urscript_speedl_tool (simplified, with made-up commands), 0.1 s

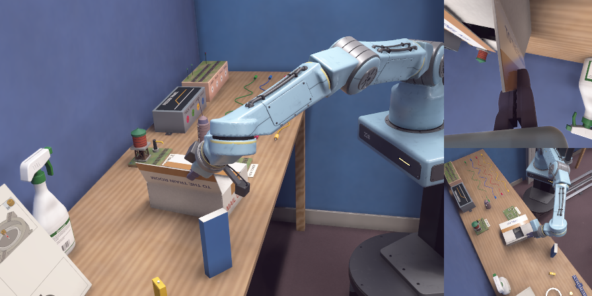R -101 510 933, -48 68 56, -37 42 -83, 1. Base. Camera 642, -3 44 90, 100 8 0

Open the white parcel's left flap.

speedl(in_tool([-0.001, 0.004, 0.001, -0.01, -0.04, -0.03]), a=5)
rq_move(253)
set_base([0.000, 0.000, 0.00])
